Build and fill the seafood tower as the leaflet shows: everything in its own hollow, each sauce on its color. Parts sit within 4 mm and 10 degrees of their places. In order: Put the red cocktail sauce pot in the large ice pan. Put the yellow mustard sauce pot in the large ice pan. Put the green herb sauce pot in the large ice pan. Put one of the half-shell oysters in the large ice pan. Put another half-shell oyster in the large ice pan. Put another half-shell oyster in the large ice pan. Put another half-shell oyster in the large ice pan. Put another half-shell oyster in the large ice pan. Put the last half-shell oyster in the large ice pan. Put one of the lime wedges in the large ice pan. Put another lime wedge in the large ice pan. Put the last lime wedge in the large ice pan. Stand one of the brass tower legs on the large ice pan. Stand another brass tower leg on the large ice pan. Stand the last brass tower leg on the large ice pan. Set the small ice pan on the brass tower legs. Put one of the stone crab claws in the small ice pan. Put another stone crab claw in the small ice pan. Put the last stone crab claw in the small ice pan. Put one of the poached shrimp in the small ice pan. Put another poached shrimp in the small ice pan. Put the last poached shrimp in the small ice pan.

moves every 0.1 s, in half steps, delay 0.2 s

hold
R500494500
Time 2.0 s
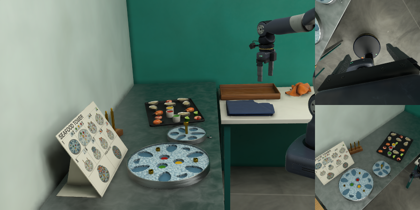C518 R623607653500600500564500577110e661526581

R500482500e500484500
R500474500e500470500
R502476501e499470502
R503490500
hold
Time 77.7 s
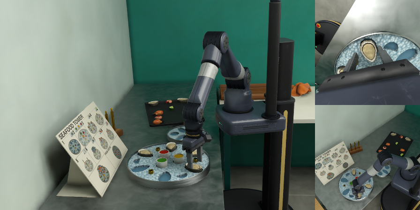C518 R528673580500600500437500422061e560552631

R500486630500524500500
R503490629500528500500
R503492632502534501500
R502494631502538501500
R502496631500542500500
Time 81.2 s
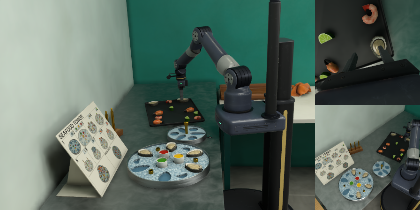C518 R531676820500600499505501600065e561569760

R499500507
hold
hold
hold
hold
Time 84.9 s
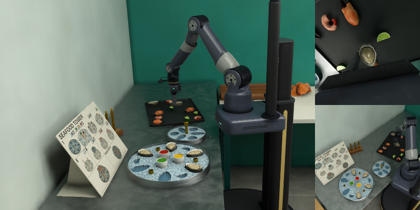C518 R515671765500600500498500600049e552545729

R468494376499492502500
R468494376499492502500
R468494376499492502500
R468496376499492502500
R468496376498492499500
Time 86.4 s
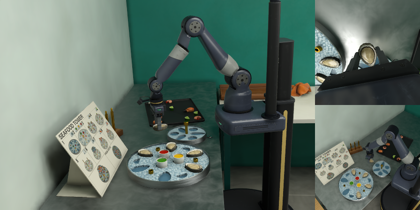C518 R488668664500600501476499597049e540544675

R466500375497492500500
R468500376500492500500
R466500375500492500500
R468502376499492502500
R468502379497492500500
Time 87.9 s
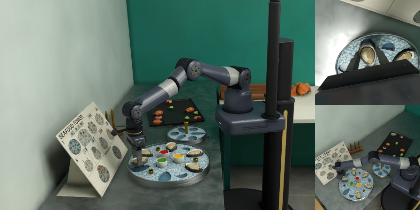C518 R467671584500600500462500593049e530585634

hold
hold
R502498504
R503498505
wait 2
R500496503
hold
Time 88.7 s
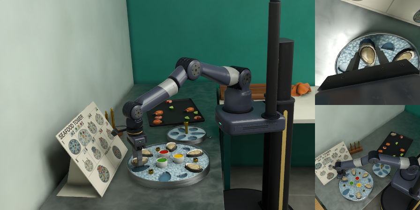C518 R467671584500600500462500593049e530584634

R502502501
R502514501
R502522501
R502522501
R502518501
R503516502
R503512502
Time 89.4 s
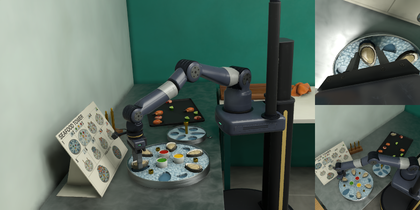C518 R467676584500600500462500593049e529587633

R502506501
R502502501500500500512
hold
hold
hold
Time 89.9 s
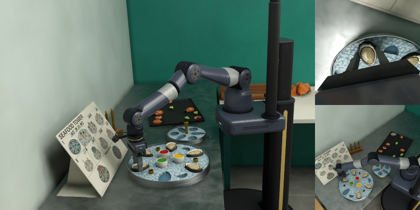C518 R467679584500600500462500593057e529589633

hold
hold
R500482503
R501468506
R503468528
R505476555
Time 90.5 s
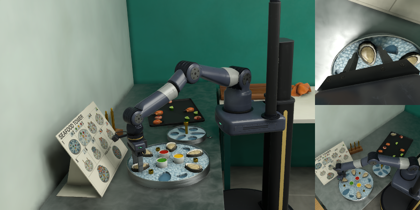C518 R467676584500600500462500593061e529587633

R505478588
R508484613500498500504
R509488629500496500500
R509492631
R509494631500496500500
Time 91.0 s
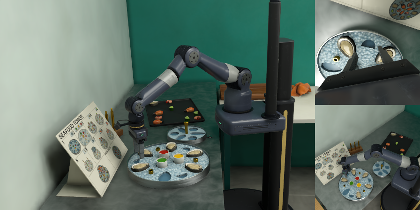C518 R468671608500600500461500592065e530568646

R509494631501496498500
R509494631501496498500
R510496630500496500500
R509498631500494500500
R509498629502494501500
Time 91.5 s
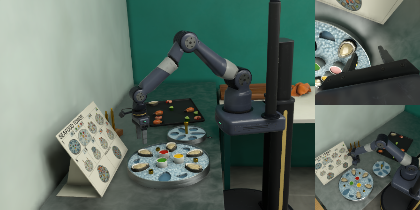C518 R470670643500600499458501591065e530556664

R509500631503496500500
R510500630501496498500
R510500627500494500500
R509500629
R509500629502496501500
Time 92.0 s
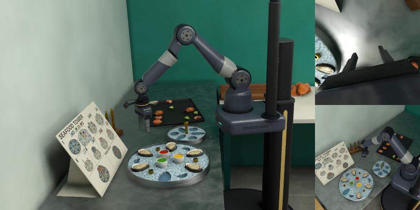C518 R472671678500600499453501588065e531551683

R510502627503494500500
R509502629
R507502630500496500500
R509502629500494500500
R508502626
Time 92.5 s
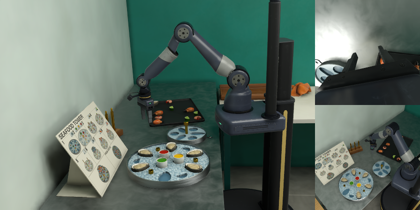C518 R474671713500600499449500586065e531552702

R507504627502496501500
R508504626502494501500
R510504627
R508504626503496500500
R508504626500494500500
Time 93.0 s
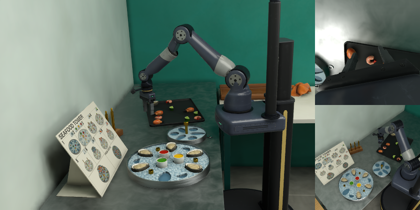C518 R476673748500600499445500584065e532557720

R508504626500496500500
R510506627502496501500
R510506627502496501500
R508506626502496501500
R508506623503496500500
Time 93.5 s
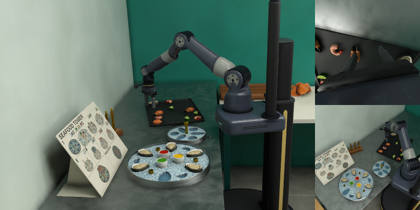C518 R478674782500600499442501581065e534570738

R508508623
R507508615500498500500
R506506586
R502502552
R500500526
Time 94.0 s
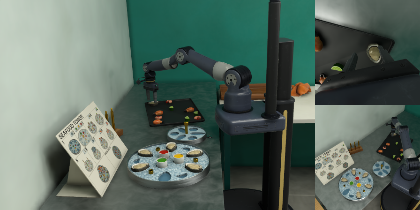C518 R480677813501600499439501580065e536596753

hold
hold
R500496497
hold
hold
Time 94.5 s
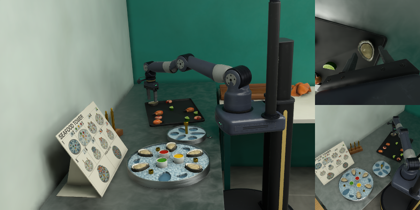C518 R480677816500600499440501580065e536602755

R501498496
hold
R501496496
hold
hold
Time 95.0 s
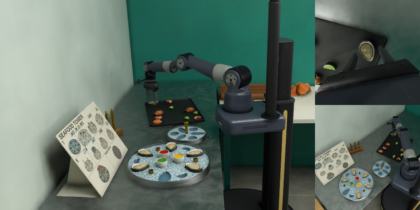C518 R480677815500600500440501580065e536601754

hold
R502512497
R502526494
R501528496
R501518498502500501480
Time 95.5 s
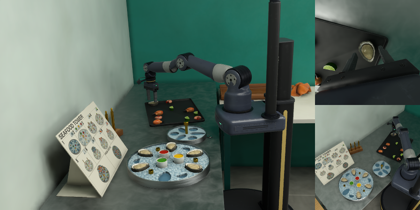C518 R480680815500600499440501580065e536602754

R503510500
R501504498
R501502498
hold
hold
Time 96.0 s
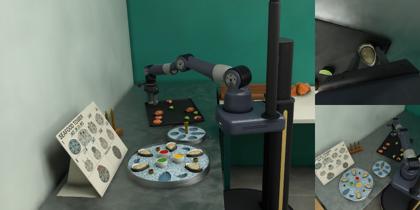C518 R480683815500600500440500580049e536603754

R501500498500500500495
hold
hold
R501484498
R502468491
R503458467
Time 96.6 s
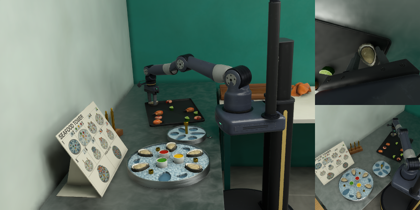C518 R480682815500600500440500580049e536602754

R506460434500498500500
R506462401500496500500
R508464379500494500500
R510470371498492499500
R511476366498492499500
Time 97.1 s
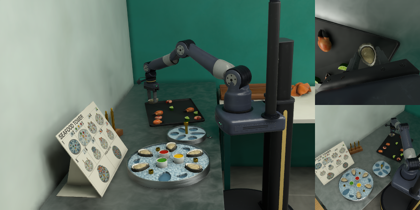C518 R481672795499600501437499578049e536575744

R511480366498490499500
R510480363498488499500
R511482366498486499500
R510484371498486499500
R508484367498486499500
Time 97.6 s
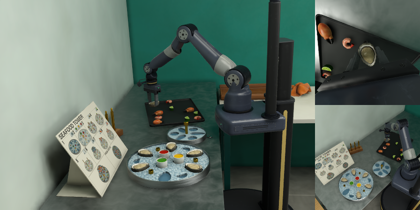C518 R483667760500600501430500571049e538554725

R508486369500486500500
R509486368500486500500
R509486368497488500500
R509488365497488500500
R510490371498486499500
